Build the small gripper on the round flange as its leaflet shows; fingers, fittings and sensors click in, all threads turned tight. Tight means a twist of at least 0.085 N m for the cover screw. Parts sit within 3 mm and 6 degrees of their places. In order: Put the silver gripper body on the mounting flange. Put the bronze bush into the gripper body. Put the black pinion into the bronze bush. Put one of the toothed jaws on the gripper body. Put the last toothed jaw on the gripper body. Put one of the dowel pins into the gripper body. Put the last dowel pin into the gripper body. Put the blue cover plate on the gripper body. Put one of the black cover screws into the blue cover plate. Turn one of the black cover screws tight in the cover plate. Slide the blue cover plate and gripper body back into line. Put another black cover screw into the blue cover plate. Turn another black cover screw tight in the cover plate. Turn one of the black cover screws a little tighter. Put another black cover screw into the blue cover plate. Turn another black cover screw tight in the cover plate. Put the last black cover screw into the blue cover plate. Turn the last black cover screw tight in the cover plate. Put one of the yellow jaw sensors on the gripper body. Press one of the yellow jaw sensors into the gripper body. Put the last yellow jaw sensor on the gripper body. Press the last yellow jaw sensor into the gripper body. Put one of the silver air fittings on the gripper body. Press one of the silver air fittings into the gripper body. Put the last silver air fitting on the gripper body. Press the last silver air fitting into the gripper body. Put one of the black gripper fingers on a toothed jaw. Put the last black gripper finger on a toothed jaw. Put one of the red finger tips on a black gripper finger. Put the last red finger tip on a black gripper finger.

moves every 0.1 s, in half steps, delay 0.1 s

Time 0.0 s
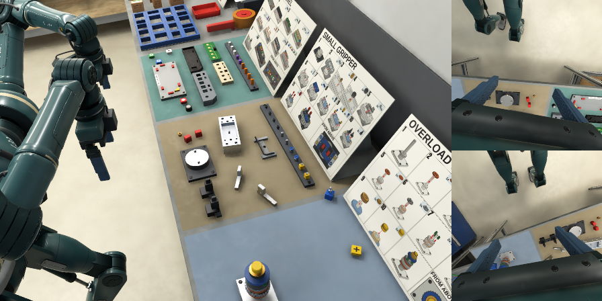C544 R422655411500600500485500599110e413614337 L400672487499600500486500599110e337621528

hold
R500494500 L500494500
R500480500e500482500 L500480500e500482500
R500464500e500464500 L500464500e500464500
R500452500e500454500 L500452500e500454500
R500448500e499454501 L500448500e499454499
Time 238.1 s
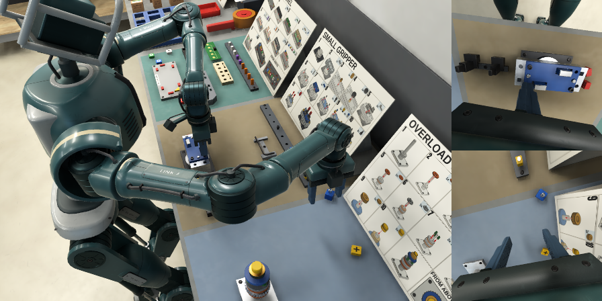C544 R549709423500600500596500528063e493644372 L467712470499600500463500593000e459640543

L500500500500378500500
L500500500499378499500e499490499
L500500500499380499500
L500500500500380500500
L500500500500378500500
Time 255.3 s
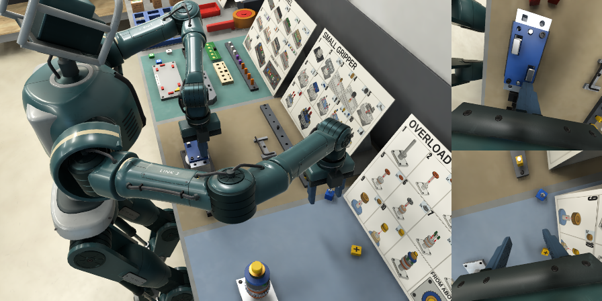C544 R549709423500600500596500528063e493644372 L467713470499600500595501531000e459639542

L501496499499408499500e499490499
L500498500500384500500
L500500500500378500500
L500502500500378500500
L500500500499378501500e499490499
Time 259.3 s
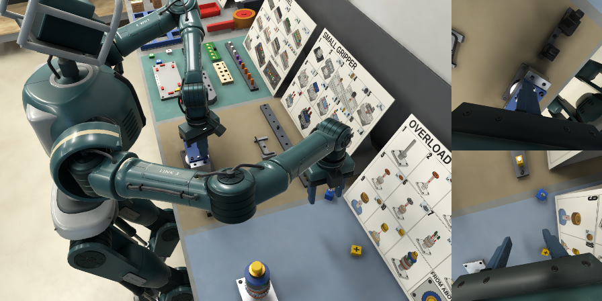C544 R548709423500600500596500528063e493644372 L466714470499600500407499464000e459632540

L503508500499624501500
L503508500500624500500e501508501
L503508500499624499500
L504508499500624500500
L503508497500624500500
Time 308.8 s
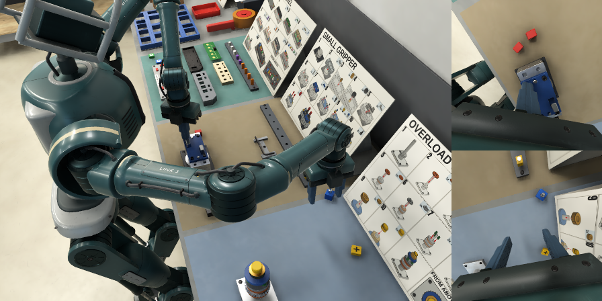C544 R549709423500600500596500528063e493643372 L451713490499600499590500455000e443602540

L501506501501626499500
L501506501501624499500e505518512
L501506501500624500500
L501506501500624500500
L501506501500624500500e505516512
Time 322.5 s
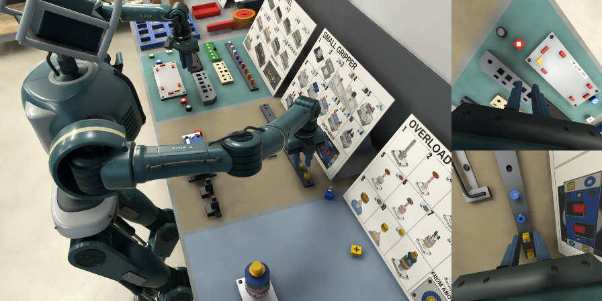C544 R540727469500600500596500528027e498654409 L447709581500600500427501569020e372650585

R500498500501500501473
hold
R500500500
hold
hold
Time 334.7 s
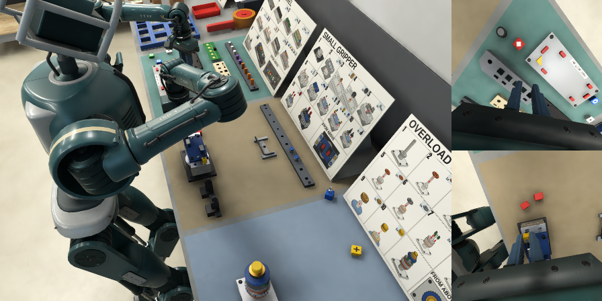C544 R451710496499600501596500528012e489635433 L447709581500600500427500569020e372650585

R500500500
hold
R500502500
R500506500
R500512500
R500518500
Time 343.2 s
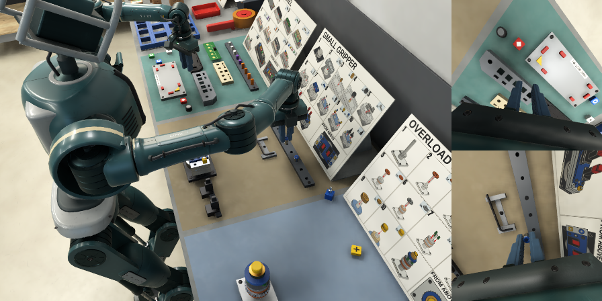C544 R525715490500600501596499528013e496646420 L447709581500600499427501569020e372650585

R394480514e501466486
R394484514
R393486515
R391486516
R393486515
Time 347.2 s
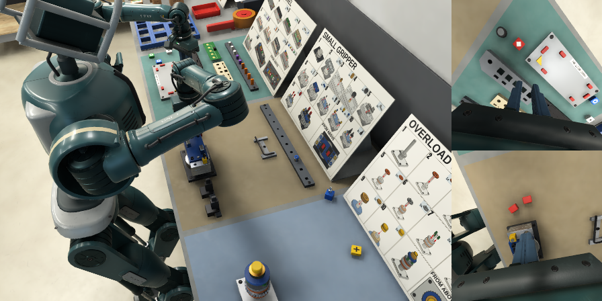C544 R458712498499600500596500528000e490637432 L447709581500600500427501569020e372650585

R500504500
R500508500
R500508500
hold
hold
R500516497
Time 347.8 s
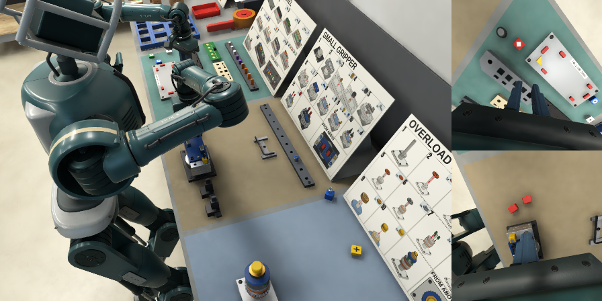C544 R458712498500600500596500528000e490637432 L447709581500600500427501569020e372650585

R500526497
R500526494
hold
R500512494
R499504496
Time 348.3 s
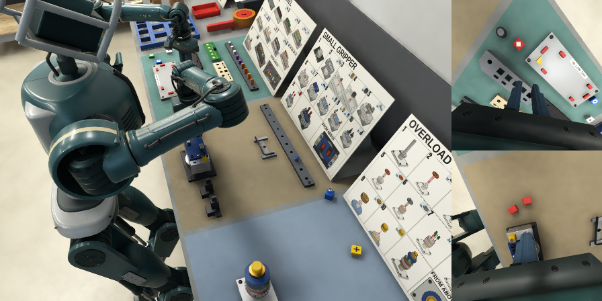C544 R458713498500600501596500528000e490638432 L447710581500600500427501569020e372650585

R499502499
hold
hold
R510480499
R526460493
R562468485
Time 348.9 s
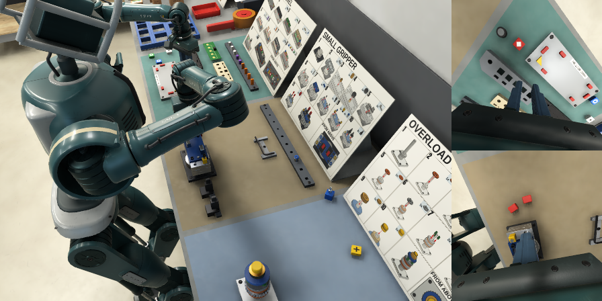C544 R459710498499600500596500528000e491636430 L447709581500600499427501569020e372650585

R593492476500500500528e520498447
R611510471e520506445
R614516471
R611520471
R611520471
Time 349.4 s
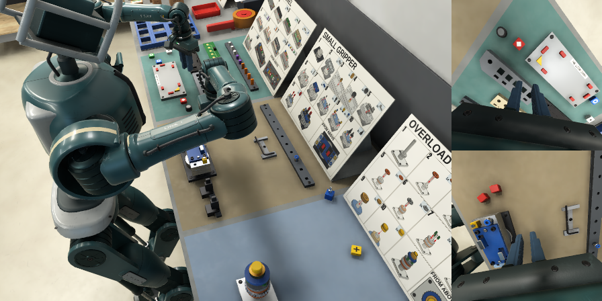C544 R485709491499600500596501528024e496638417 L447709581500600499427501569020e372650585

R611520471
R612520473
R612520473
R611522471
R611522471
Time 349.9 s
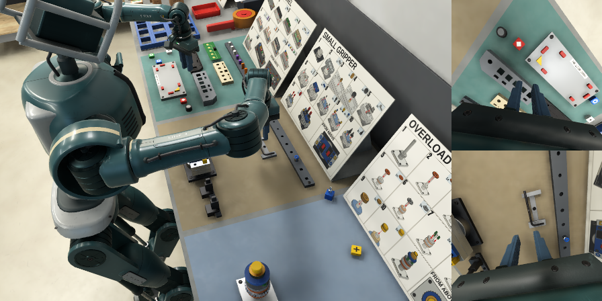C544 R514715484499600501596501528028e497644412 L447709581500600500427501569020e372650585

R605524474
R583522479
R559520488
R530512495
hold
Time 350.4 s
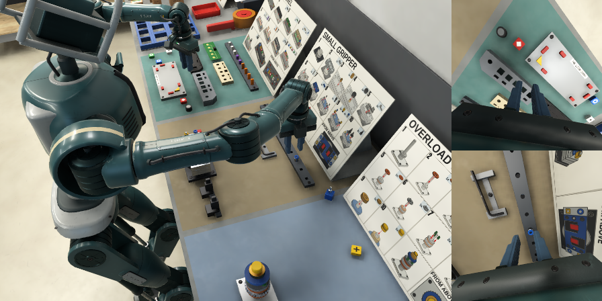C544 R536720479499600501596501528028e497651416 L447709581500600500427501569020e372650585

hold
hold
R500516500
R500532500
R499536501
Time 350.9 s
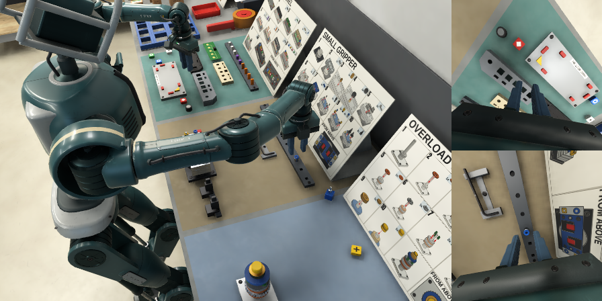C544 R537723479500600501596500528028e496652416 L447709581500600500427501569020e372650585

R500528500
R500518500
R500508500
hold
R500500500500500500472
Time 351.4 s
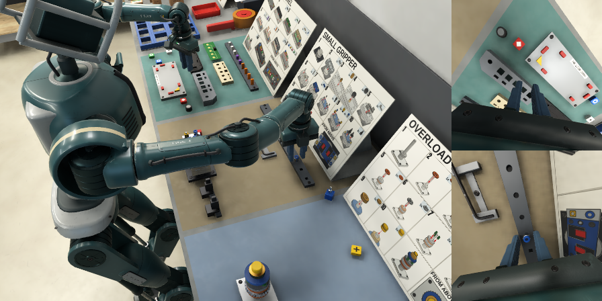C544 R537728479500600501596500528028e496655417 L447709581500600500427501569020e372650585

hold
hold
hold
hold
hold
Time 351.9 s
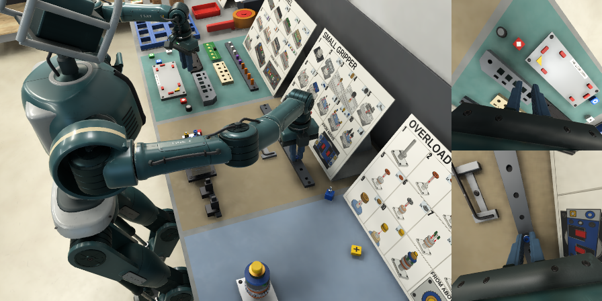C544 R537728479500600501596500528013e496655417 L447709581500600500427501569020e372650585

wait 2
R497474500
R489448499
R465430494
R436432488
R412446485e505444442
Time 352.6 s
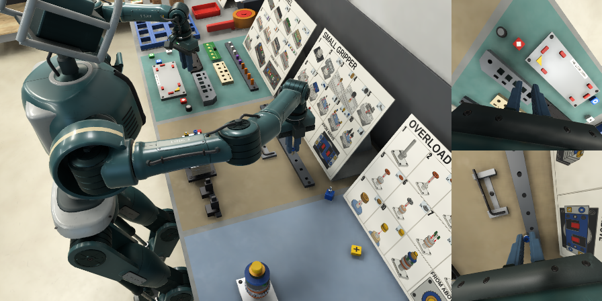C544 R530715477500600501596499528013e498646410 L447709581500600499427501569020e372650585

R396466483
R389476481500500503500
R388480479
R388480479
R388482479
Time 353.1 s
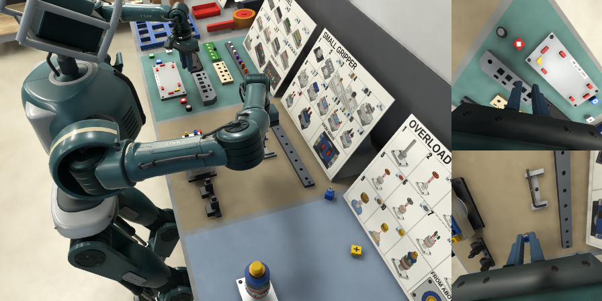C544 R501708472500600501596500529013e497637397 L447709581500600499427501569020e372650585

R388480482
R388482482
R388484482e494472502
R389488481
R396498483
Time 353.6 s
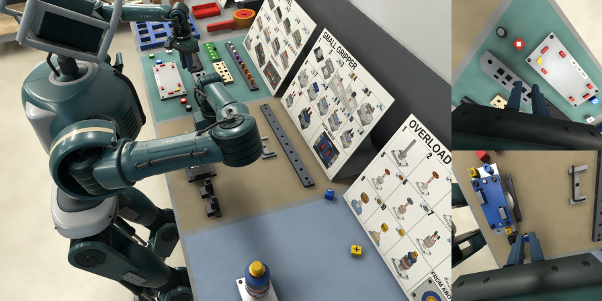C544 R472703467500600501596500528013e496630396 L447709581500600499427501569020e372650585

R409512485
R444532491
R480544496
R499532499
hold
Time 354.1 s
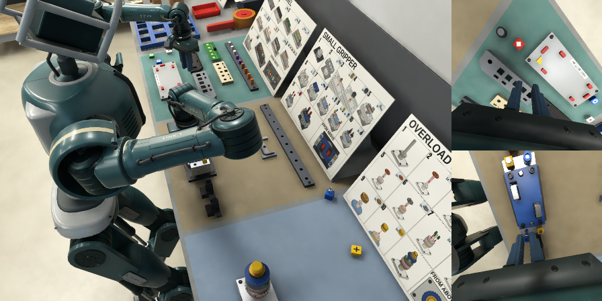C544 R460710464499600500596501528013e496632401 L447709581500600500427501569020e372650585

hold
hold
R500502500
R499504501
R499510501
R500514500
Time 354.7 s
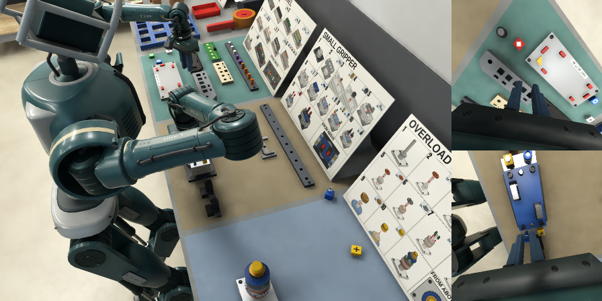C544 R460711464499600500596500528013e497634402 L447709581500600500427501569020e372650585

R500516500
R500514500
R500508500
R500504500
hold
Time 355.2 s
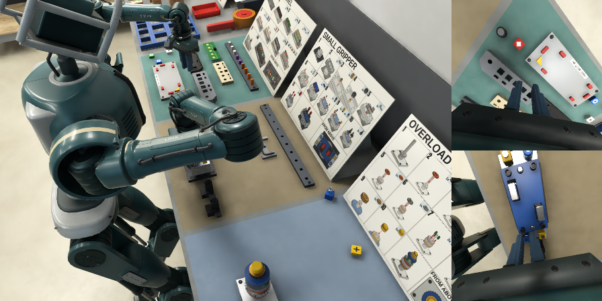C544 R460714464499600500596500528013e497635402 L447709581500600500427501569020e372650585

hold
R500502500499500501510
R500502500499500501506
R500500500500500500500
R500500500
R500494500
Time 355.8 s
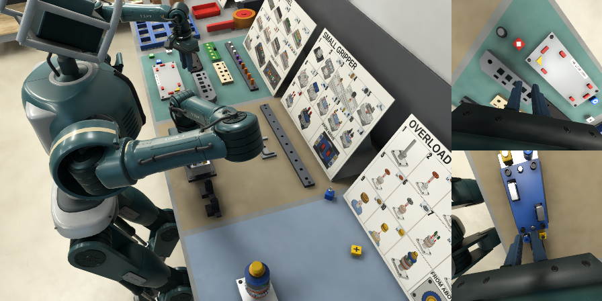C544 R460714464499600500596501528019e497635403 L447709581500600500427501569020e372650585

R501482499
R501480499
R500488497
hold
R500500500
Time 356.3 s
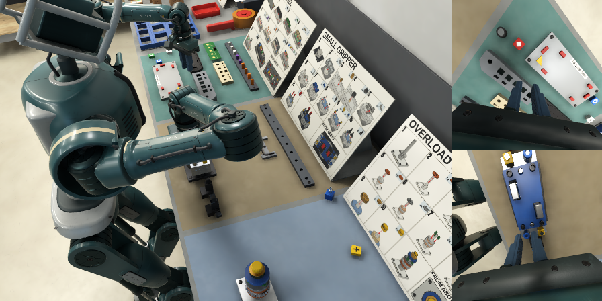C544 R460711464499600500596501528019e497634401 L447709581500600500427501569020e372650585

R500500500500500500481
hold
R500500500
hold
hold
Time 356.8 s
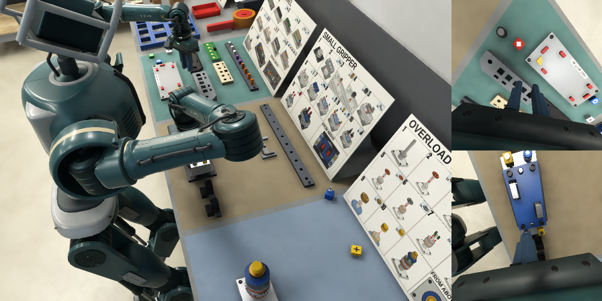C544 R460711464499600500596501528000e497634401 L447709581500600500427501569020e372650585

hold
R500504500
R500508500e498498507
R500508500
R500504500
hold
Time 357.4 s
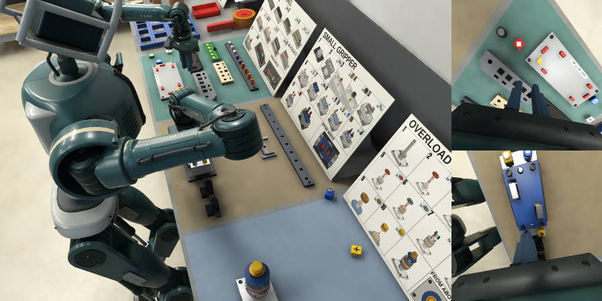C544 R460712464499600500596501528000e497633402 L447709581500600500427501569020e372650585

hold
R500516503
R498524504
R498526504
R498522504
R500512503
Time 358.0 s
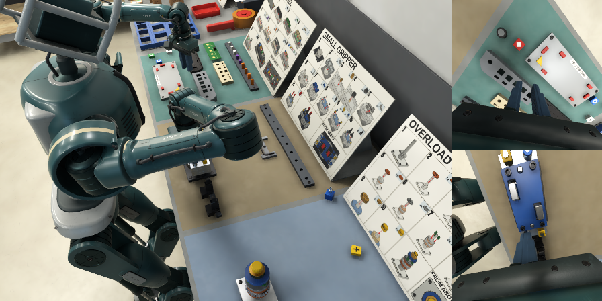C544 R460713464500600500596500528000e497634402 L447709581500600500427501569020e372650585

R500504503
R500504500
R500504500
hold
hold
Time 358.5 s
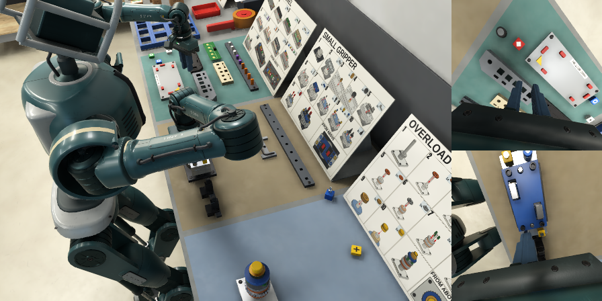C544 R460712464499600500596501528000e497634402 L447709581500600500427501569020e372650585

R502484496
R506466486
R521470460
R531488432500500500536
R539504417
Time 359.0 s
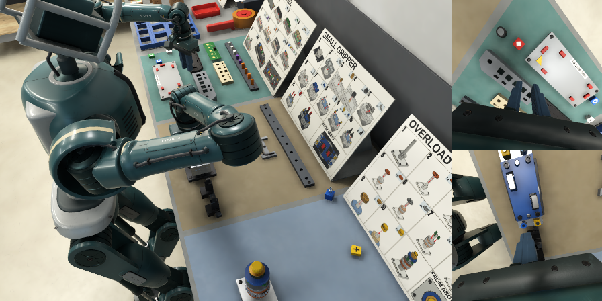C544 R464707456499600500596501528001e496631390 L447709581500600499427501569020e372650585

R540512416e479506395
R537518419e473510398
R536518426e470514406
R528516441e473516428
R519512459e479510452
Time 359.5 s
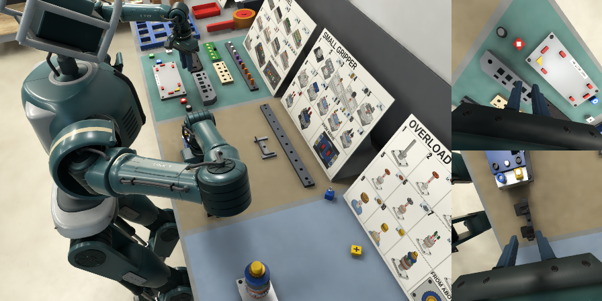C544 R473711437499600501596500528036e490634368 L447709581500600499427501569020e372650585

R510506478
hold
hold
hold
R500524500
R501546499
